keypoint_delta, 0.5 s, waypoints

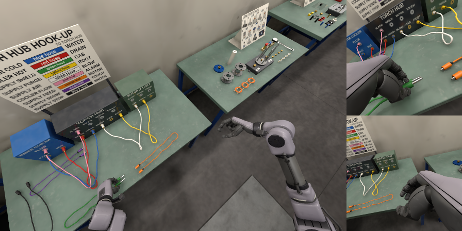R 242 595 198, -64 72 -28, -27 14 95, 23, tips 15 28 124, 22 66 125, 5 66 125, -11 40 66, -27 38 59. L -320 817 -37, 12 99 8, 66 -1 -76, 10, tips 15 -34 124, 22 -59 125, 5 -59 125, -12 -42 56, -27 -39 52. Base. Head 0 64. Camera 873, 0 90 44, 100 0 0

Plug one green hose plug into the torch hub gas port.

R500500500501499496499501505t500499500i501500500m500500500r500500500l500500500 L468439564533489495538498468t503486495i499508497m500507496r500499500l500500500 E500500
